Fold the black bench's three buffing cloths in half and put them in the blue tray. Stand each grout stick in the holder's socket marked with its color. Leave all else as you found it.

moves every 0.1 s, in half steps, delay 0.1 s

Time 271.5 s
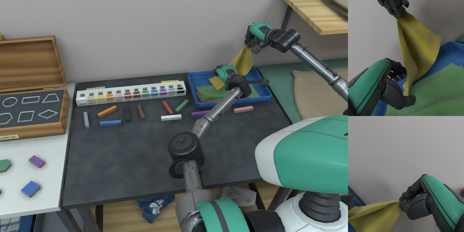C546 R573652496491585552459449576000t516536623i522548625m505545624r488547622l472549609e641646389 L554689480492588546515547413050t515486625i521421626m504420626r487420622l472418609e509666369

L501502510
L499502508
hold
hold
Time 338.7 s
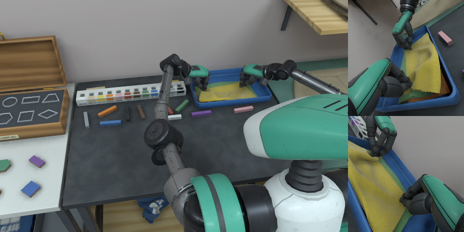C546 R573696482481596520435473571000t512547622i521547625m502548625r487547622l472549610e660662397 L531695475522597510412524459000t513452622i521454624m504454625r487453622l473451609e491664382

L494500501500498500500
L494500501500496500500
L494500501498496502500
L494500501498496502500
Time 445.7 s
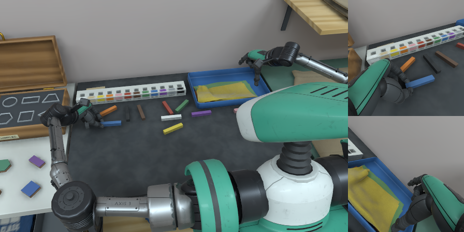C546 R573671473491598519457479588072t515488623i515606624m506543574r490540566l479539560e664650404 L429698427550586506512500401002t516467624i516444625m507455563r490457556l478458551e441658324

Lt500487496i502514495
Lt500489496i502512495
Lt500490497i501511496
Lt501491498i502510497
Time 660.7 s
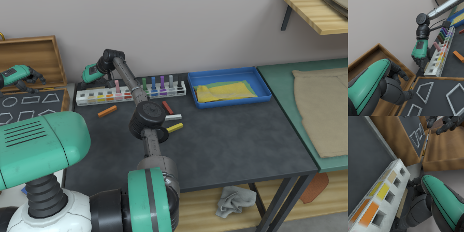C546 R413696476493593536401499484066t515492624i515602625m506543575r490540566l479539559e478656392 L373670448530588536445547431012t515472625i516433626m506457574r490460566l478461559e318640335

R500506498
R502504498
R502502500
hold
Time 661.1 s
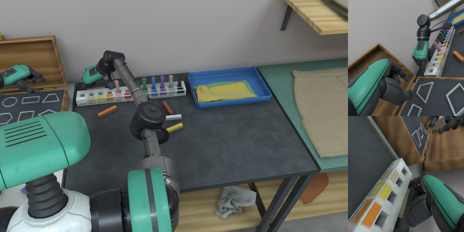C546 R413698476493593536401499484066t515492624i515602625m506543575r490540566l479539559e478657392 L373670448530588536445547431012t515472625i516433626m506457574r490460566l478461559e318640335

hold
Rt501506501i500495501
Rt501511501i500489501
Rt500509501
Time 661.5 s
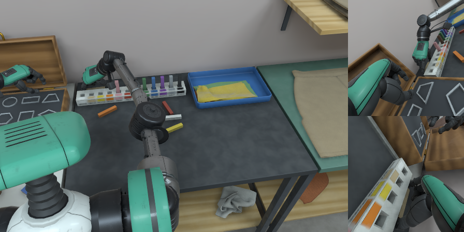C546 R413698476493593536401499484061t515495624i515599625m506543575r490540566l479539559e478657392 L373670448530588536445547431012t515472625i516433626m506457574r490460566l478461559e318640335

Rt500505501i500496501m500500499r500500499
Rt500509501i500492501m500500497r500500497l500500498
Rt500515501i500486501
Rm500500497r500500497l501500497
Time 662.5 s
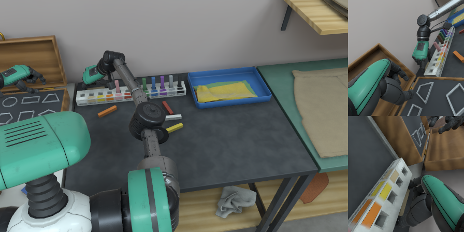C546 R413698476493593536401499484051t516502625i515592626m506544567r490540559l479540554e478657392 L373670448530588536445547431012t515472625i516433626m506457574r490460566l478461559e318640335

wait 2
Rt500513501m500501498r500501499l500501499
hold
R500498498
Rr499501499l500501499
R500498500
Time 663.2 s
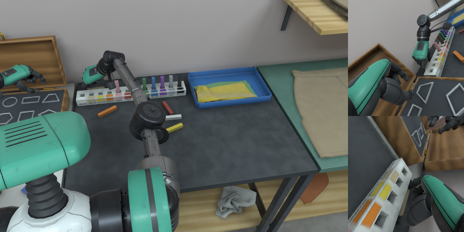C546 R413698476493593536401499484051t515502625i515592626m506545563r490541557l478541552e478657392 L373670448530588536445547431012t515472625i516433626m506457574r490460566l478461559e318640335

hold
hold
R500490498
R500482498
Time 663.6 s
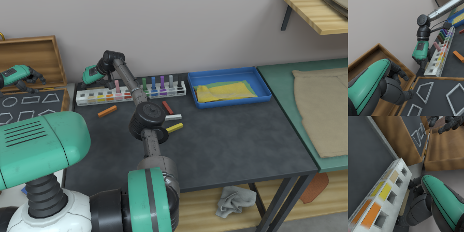C546 R413698476493593536401499484051t515502625i515592626m506545563r490542556l478542551e478657392 L373670448530588536445547431012t515472625i516433626m506457574r490460566l478461559e318640335

R500476498
R500474498
R500472498
R502472498
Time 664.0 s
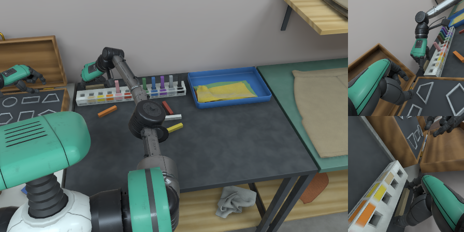C546 R413693475493593536401499483051t515502625i515592626m506545563r490542556l478542551e478654392 L373670448530588536445547431012t515472625i516433626m506457574r490460566l478461559e318640335

R502474498
R501476496
R502478486t499513500r500501499e531496504
R507482473e557504507
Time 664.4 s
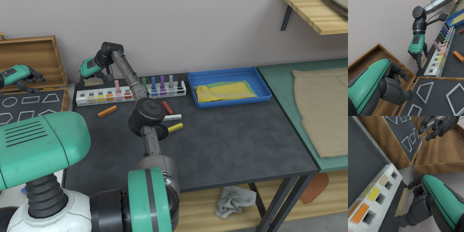C546 R413687475493593536401499484051t515502625i515592626m506545563r490542556l478542551e481652392 L373670448530588536445547431012t515472625i516433626m506457574r490460566l478461559e318640335

R511488460498500502500e571512505
R512490454
R512490452
R512492452498498500500
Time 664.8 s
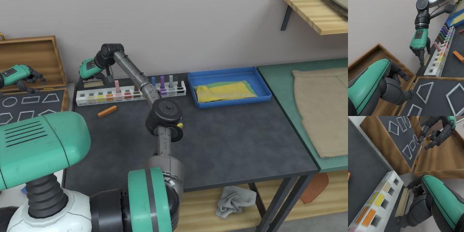C546 R415684468493593536401499484051t514502625i515592626m506545563r490543556l478542551e492654393 L373670448530588536445547431012t515472625i516433626m506457574r490460566l478461559e318640335

R514496450
R517500447498496500500
R521504445498494500500
R523506443498494500500
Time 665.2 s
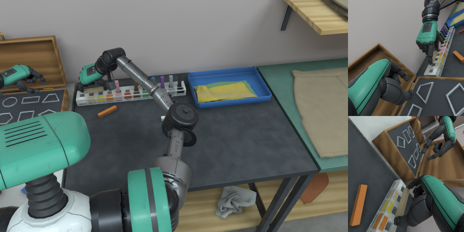C546 R418683457492593536402499482051t514502625i515592626m506545563r490543556l478542551e505657391 L373670448530588536445547431012t515472625i516433626m506457574r490460566l478461559e318640335

R525506442500494500500e554504483
R525506444500494500500
R523504445498496500500
R521506447498496498500
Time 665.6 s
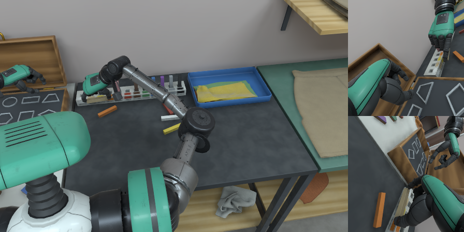C546 R424684445491593536402499478051t514502625i515592626m506545563r490543556l478542551e517659387 L373670448530588536445547431012t515472625i516433626m506457574r490460566l478461559e318640335

R518512453498494498500
R517518457
R517520459498496500500
R515522462
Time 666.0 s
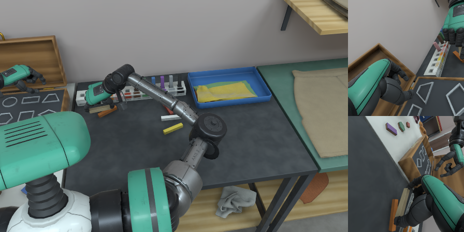C546 R428687435490593535403499475051t514502625i515592626m506545563r490543556l478542551e525661383 L373670448530588536445547431012t515472625i516433626m506457574r490460566l478461559e318640335

R514522466500498500500
R510522470500498500500
R508518481
R503514492498498500500
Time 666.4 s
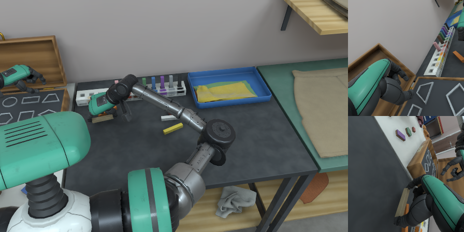C546 R431692427489593535404499474051t514502625i515592626m506545563r490543556l478542551e531664379 L373670448530588536445547431012t515472625i516433626m506457574r490460566l478461559e318640335

R502510498t501513501
R502508498
R502508498
R500508498e504496497
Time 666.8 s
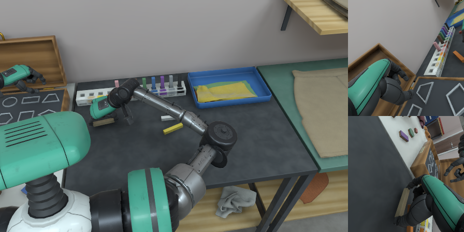C546 R432695426489593535404499473051t515502625i515592626m506545563r490543556l478542551e532665378 L373670448530588536445547431012t515472625i516433626m506457574r490460566l478461559e318640335

R500504498
hold
hold
hold
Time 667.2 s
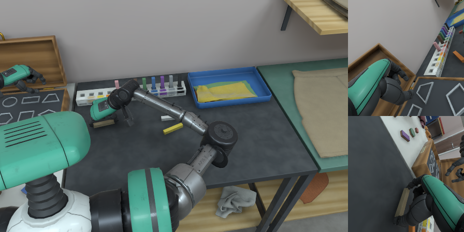C546 R432696426489593535404499473051t515502625i515592626m506545563r490543556l478542551e532664378 L373670448530588536445547431012t515472625i516433626m506457574r490460566l478461559e318640335

R500500500
R500502500
R500504500
R500504498
hold
R502502500
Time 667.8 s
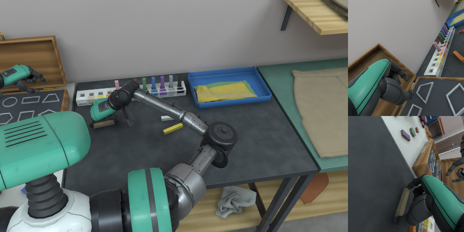C546 R432697426489593535404499473051t515502625i515592626m506545563r490543556l478542551e532664378 L373670448530588536445547431012t515472625i516433626m506457574r490460566l478461559e318640335

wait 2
Rt501509501i501490501
Rt500503500i500497500
Rt500499500i500501500
Rt500499500i500501500
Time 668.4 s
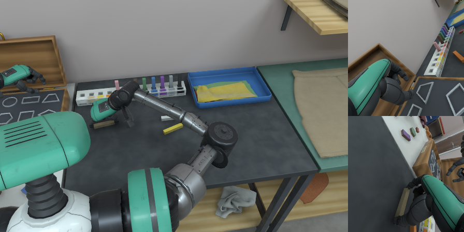C546 R432697426489593535404499473053t515501625i515594626m506545563r490543556l478542551e532664378 L373670448530588536445547431012t515472625i516433626m506457574r490460566l478461559e318640335

Rt500498500i500501500
Rt500498500i500502500
Rt500496500i500504500
Rt500496500m500499502r500499502l500499501
Rt500496500i500503500m500499506r500499504l500498503
Rt500497500i500502500r500498507l501498506
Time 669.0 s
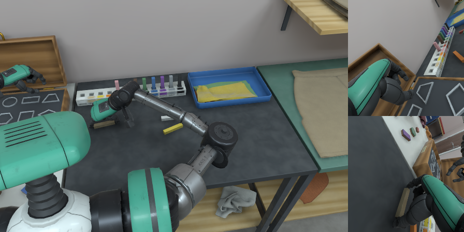C546 R432697426489593535404499473060t515496625i515599626m506544564r490542557l478542551e532664378 L373670448530588536445547431012t515472625i516433626m506457574r490460566l478461559e318640335

Rm500500506l501499503
Rt500499500i500501500m500500506r500500503l500500502
Rr500500502l500500502
Rr500500502
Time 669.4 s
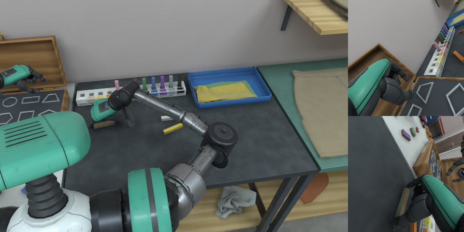C546 R432697426489593535404499473063t514493625i515600625m506543574r490541564l478540557e532664378 L373670448530588536445547431012t515472625i516433626m506457574r490460566l478461559e318640335

Rr500500502
Rr500500502l500500502
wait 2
R500494498l501499501
R500486498
R500480500
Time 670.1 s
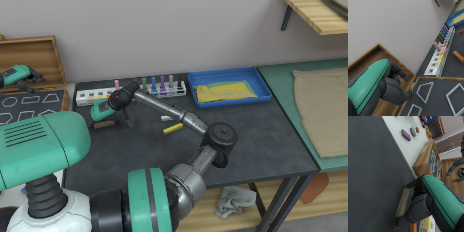C546 R432697426489593535404499473063t514493624i515600626m506543574r490540566l478540559e532664378 L373670448530588536445547431012t515472625i516433626m506457574r490460566l478461559e318640335

R500478500
R500478500
R500482500500502500500t500502500i501500500
R500486500496506503500t500507500i500494500
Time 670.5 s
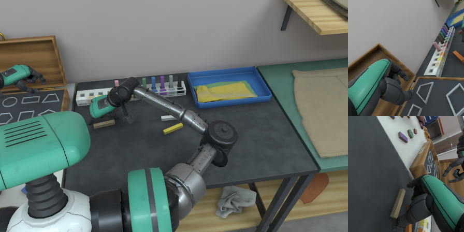C546 R432692426489593535404499473063t514493624i515600626m506543574r490540566l479539560e532663378 L373670448530588536445547431012t515472625i516433626m506457574r490460566l478461559e318640335

R502490502493512505500t501511500i500491500
R504494503491516505500t501510500
R504494501489518506500t500510500
R504494501487520506500t500510500i500495499
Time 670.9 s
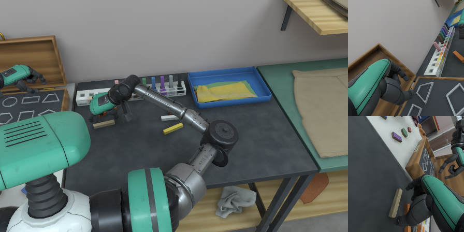C546 R432690426489594531402495481048t515503625i515589627m506543574r490540566l479539560e532662378 L373670448530588536445547431012t515472625i516433626m506457574r490460566l478461559e318640335

R504494501487522508500t500510500i500491500
R504494503487524508500t500509500i500490500
R504494503485524508500t500509500i500490500
R506494503485526508500t500509500i500489500
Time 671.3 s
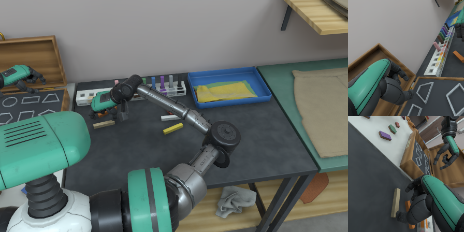C546 R433689426489597523401489498032t515515625i515581626m506543574r490540566l479539560e534662377 L373670448530588536445547431012t515472625i516433626m506457574r490460566l478461559e318640335

R506494503485526510500t500508500
R506494501483526510500t500503499i500494499l500500499e513492492
R506496501483526508500i500496499l500500499
R506496503485526508500t500502499i500496499
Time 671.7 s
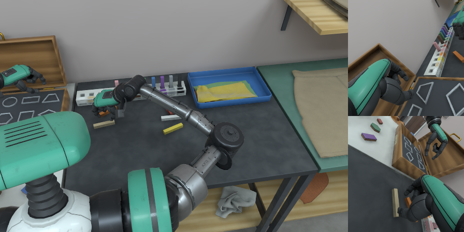C546 R434688427486598513403484519017t515525625i515571626m506543574r490540566l479539560e536662375 L373670448530588536445547431012t515472625i516433626m506457574r490460566l478461559e318640335

R506494503485526510500t501508499i501492499m500500499r500500498l500500499
R506496501483524510500t501513497i502488497m500500497r500500497l501500497
R506498503485524508500t500497501i500502501m500500501r500500501l500500501
R506500503485524508500t499495501i499506501r500500502
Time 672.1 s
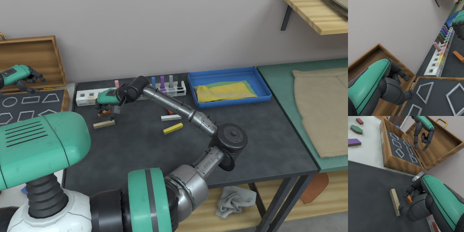C546 R435687427481598504410481540006t516531623i516562624m506543572r490540564l479539558e538661374 L373670448530588536445547431012t515472625i516433626m506457574r490460566l478461559e318640335

R506500501485524508500l500500502
R506500503485524508500
R506502503485526508500
R506504501485526508500
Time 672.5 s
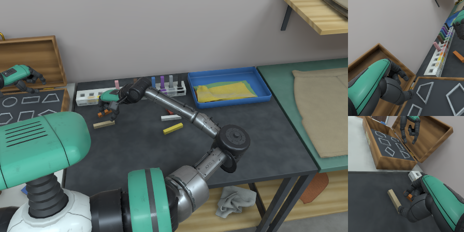C546 R437687428476597497420482558013t515527624i516567625m506543575r490540566l479539560e540661372 L373670448530588536445547431012t515472625i516433626m506457574r490460566l478461559e318640335

R506504501483526508500
R508502503483526508500
R508502501483526510500
R506502501485526510500
